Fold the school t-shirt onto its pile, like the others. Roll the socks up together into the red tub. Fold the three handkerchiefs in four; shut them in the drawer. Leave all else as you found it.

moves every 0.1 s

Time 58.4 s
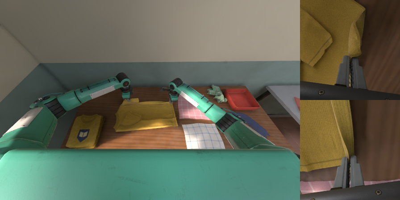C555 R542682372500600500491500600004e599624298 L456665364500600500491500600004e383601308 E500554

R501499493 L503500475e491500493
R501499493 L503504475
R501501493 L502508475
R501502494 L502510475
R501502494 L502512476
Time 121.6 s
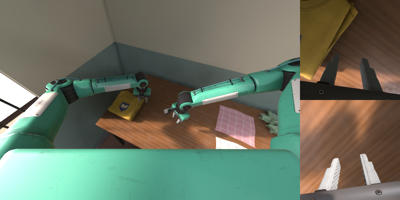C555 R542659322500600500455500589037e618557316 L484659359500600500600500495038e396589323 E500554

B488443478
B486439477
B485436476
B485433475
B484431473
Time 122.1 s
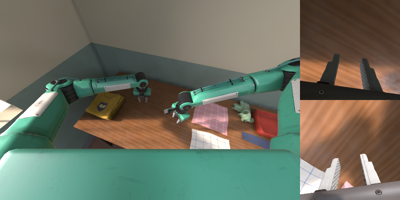C555 R542659322500600500455500589037e617557316 L484659359500600500600500495038e395589323 E500554

B484429473
B483427472
B483426472
B482425471
B483424471
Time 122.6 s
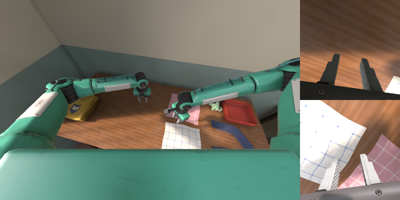C555 R542660322500600500455500589037e616557316 L484659359500600500600500495038e395589323 E500554

B483425472
B483426472
B483426472
B484428473
B484430474
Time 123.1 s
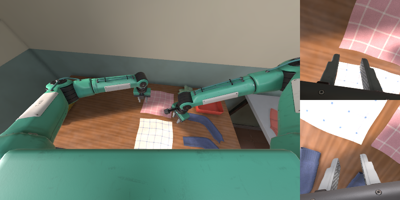C555 R541660322499600500455500589037e616557316 L484659359500600500600500495038e394589323 E500554

B484433474
B485436476
B486439477
B488443479
R499499499500500499500 B488447479
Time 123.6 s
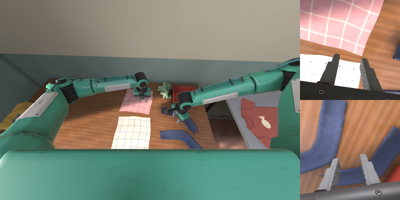C555 R541660322499600500455500589037e617557316 L484659359499600500600501495038e395589324 E500554

B489451481
B490455483
B492460486
B493466487
B494472489
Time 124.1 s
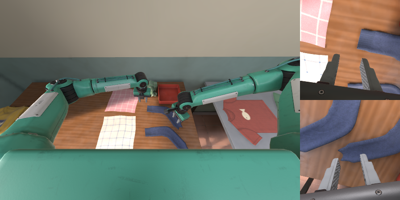C555 R541660322500600500455500589037e618557316 L484659359499600500600501495038e397589323 E500554

B495477491
B496483494
R498499499 B497488496
hold
hold
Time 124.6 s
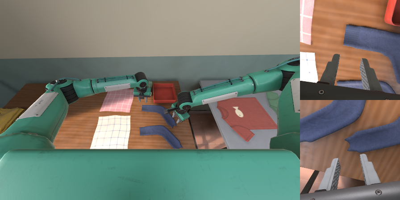C555 R541660322500600500455500589037e620557315 L483659359499600500600501495038e399589324 E500554

hold
hold
hold
hold
R500502500 L500502500
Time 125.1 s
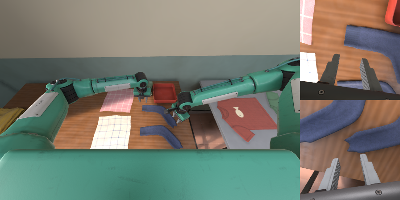C555 R541660322500600500455500589037e621557315 L484659359500600500600500495038e399589324 E500554

R499506502 L500506501
R499513506 L501513502
R500519508500499500500 L502519503
R501524509 L502525504
R500527509500499500500 L502527505500499500500
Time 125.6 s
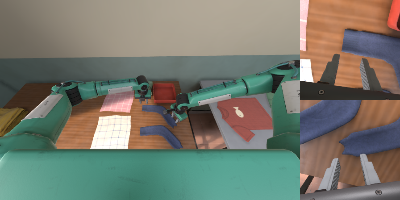C555 R542669326500600500454500589037e619562316 L485669361500600500600500495038e402593323 E500554

R500529507501499500500e496526500 L502529504
R500529506501499500500e497529498 L502529503
R500529503500499500500 L501529501
R499528502500499500500 L501528500
R499526500 L499526500
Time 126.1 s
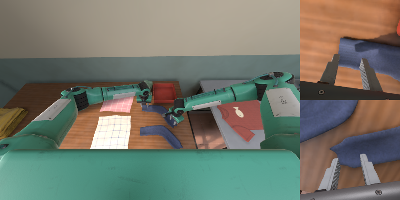C555 R542684329500600499452501588037e616574316 L486684363499600499600501496038e407600321 E500554

R500523500 L499523499
R500516499 L500516499
R500510499 L500510498
hold
R499501499501500500497 L499501499500500500497
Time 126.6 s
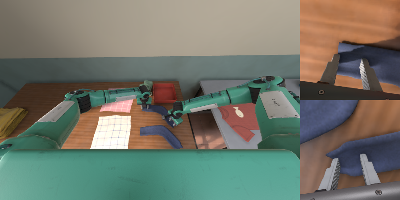C555 R542691329500600500452500588037e614579317 L486691363499600500600501496038e409604320 E500554

L499501500500500500496
L499501499500500500509
hold
hold
R500502499
R500503499499500500503
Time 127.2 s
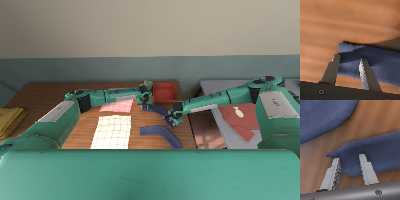C555 R542691329500600501452500588034e614579317 L486691363499600500600501495036e410604320 E500554

hold
hold
R500503499500500500500
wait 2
R499502500500500500493 L501501499500500500494
R499501501500500500490 L502501499500500500490
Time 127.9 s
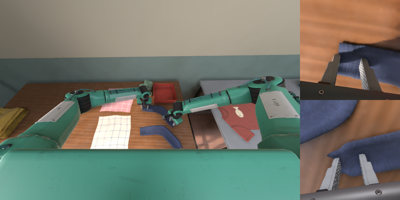C555 R542691330500600501452499588030e614579317 L486691363499600500600501496035e410604321 E500554

R498501502500500500494 L503501499500500499490
R498501502500500500490 L503501499500500499491
R498501502 L503501499
R498501502499500500495 L503501499500500500495
R498501503 L504501499
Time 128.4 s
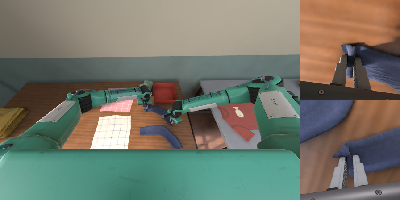C555 R541691331500600500452500588012e613579317 L488691363500600500600500496012e411605321 E500554

R498501502500500500496 L504501499500500500495
R498501502 L504501499
R498501502 L503501499
hold
L501501499
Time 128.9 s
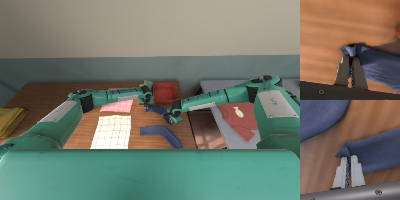C555 R540691332500600500452500588006e613579318 L489691363500600500600500496006e412605321 E500554

hold
R499501500500500500495
hold
hold
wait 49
R500498500 L500497498
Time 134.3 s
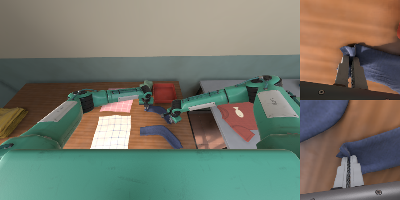C555 R540691333500600500452500588003e613579318 L490691363500600500600500496006e413605321 E500554

R500493499 L500493498
R499485498 L500485497500499500495
R499477496500499500500 L499478496
R500473493e505483501 L499473493e492487504
R500473490500499499500 L499473489500499500500e491487504
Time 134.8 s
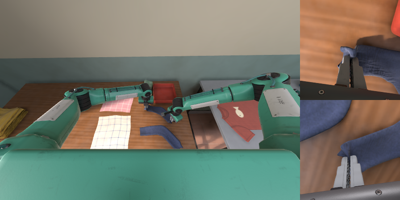C555 R540683331499600500451500587003e615574317 L490683361500600500600500496003e409601322 E500554

R500472487500498499500 L499472484500498500500
R501473483500497500500 L499474479500498500500
R501477478500497500500 L498477475500498500500
R501482475500497500500 L498482472500498500500
R501489475500497500500 L498489471499498500500
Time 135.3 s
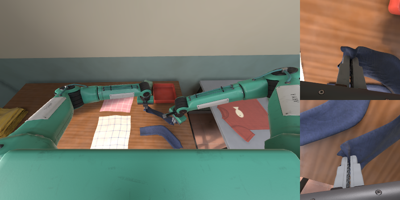C555 R540670322500600500447499585003e620568315 L489670351500600501600500500003e402597322 E500554

R501496476500497500500 L498495471499497500500
R501500475499497500500 L499499470500497500500
R501500474499497500500 L498500470500497500500
R501499473500496499500e501501500 L498500468500497500500
R501500472500496499500 L498500467500497500500
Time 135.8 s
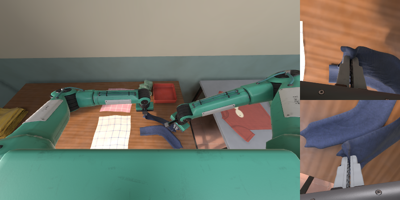C555 R541669309500600500443500582003e622569313 L488669335500600500600500505003e398599319 E500554

R501500474500497500500 L498500469
R501500477500498500500e506512493 L498500473499498500500
R501499483500498500500e507512492 L499499480
R500500489e505512493 L500499487500499500500
R500500495500499500500
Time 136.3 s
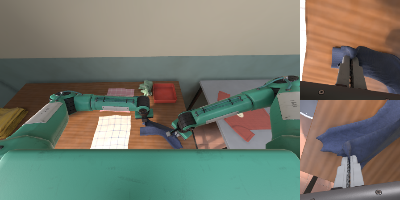C555 R542669300500600500439500580003e624574310 L488669324500600500600500508003e396602317 E500554

L499500498
hold
R499499499
L500499499
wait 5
R500501499 L500501499
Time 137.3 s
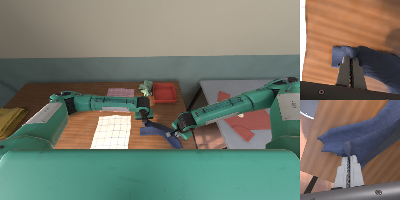C555 R542669299500600500439500579003e625574310 L488669323500600500600500508003e396602317 E500554

R500504498 L499504498
R500508496 L499508496500499500500
R499512495 L499512494
R499515494500499500500 L499515492
R500516493 L499516491
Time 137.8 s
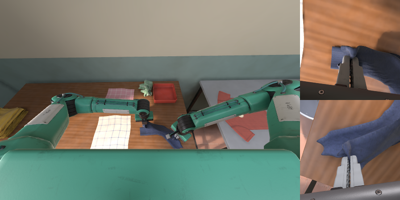C555 R542675298500600500439500579003e624578310 L488674321500600500600500509003e397605315 E500554

R501515491501499500500 L500515490500499500500
R500514489501498500500 L500515488
R500515488 L499515487500498500500
R500515489500499500500e500516494 L498514487
R500514491500499500500e502517491 L499513489
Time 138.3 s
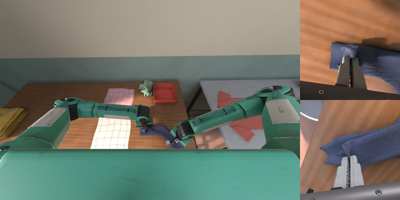C555 R542683293500600500437500578003e623585308 L488683316500600500599500511003e397609312 E500554

R500512493500499500500e502516491 L500511491
R500509495e500510495 L500508495
R500505497e500505498 L499505496500499500500
Re501502498 L499502498
R500500499
